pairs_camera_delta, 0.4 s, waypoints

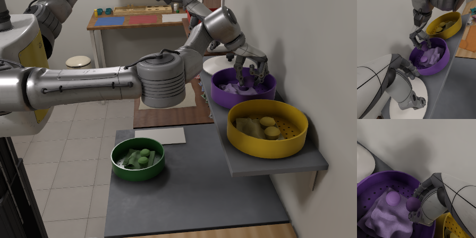R 233 -125 1132, 2 84 54, 99 -11 13, 30, tips 14 25 134, 26 73 135, 7 70 135, -11 44 65. L 92 -273 1254, 3 84 53, -86 -25 44, 57, tips 13 -14 134, 26 -87 135, 7 -88 135, -11 -43 71. Base. Camera 919, -3 -84 -54

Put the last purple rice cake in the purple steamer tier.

R: position x=-1 y=+1 z=+2 rotation rx=+0.1 ry=+0.2 rz=-0.2 grip=-15 thumb thumb_x=-1 thumb_y=+5 thumb_z=+0 index index_x=+0 index_y=-1 index_z=+0 middle middle_x=+0 middle_y=-3 middle_z=-1 ring ring_x=+0 ring_y=+0 ring_z=+0 | L: position x=+0 y=-1 z=+1 rotation rx=-0.1 ry=-0.1 rz=+0.0 grip=+1 thumb thumb_x=+0 thumb_y=+0 thumb_z=+0 index index_x=+0 index_y=+0 index_z=+0 middle middle_x=+0 middle_y=+0 middle_z=+0 ring ring_x=+0 ring_y=+0 ring_z=+0 | base forward=+0 left=+0 turn_left=+0.0
